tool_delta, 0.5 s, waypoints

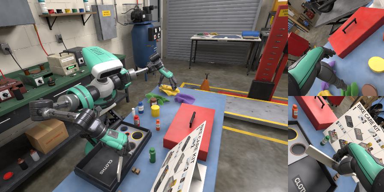R -124 520 442, 0 100 0, 100 0 0, 1, tips 14 38 124, 23 54 125, 6 54 125, -10 43 56, -22 42 51. L 135 482 969, 0 100 0, -82 0 57, 96, tips 15 12 123, 21 -106 124, 4 -106 125, -13 -107 122, -28 -104 102. Base. Camera 663, -3 49 87, 100 5 0

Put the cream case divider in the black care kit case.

R561471500500500432499t502520492i499490496m499490495r500500500l500500500 L500500500 B500500500
